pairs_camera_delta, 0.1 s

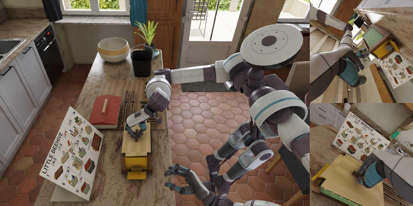R -100 171 1083, -2 75 66, -100 0 -3, 9, tips 21 42 153, 30 71 155, 6 73 154. L 62 336 882, -97 -19 -18, -1 71 -70, 26, tips 21 -35 153, 29 -81 154, 6 -81 155. Base. Camera 1986, 2 -75 -66

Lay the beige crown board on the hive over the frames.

R: position x=+0 y=+1 z=+1 rotation rx=+0.5 ry=+0.2 rz=+0.9 grip=-9 thumb thumb_x=+2 thumb_y=+14 thumb_z=-4 index index_x=+0 index_y=-10 index_z=-4 middle middle_x=+0 middle_y=-4 middle_z=-2 | L: position x=+0 y=+0 z=+0 grip=+1 thumb thumb_x=+0 thumb_y=+1 thumb_z=+1 index index_x=+0 index_y=+1 index_z=+0 middle middle_x=+0 middle_y=+0 middle_z=+0 | base forward=+0 left=+0 turn_left=+0.0
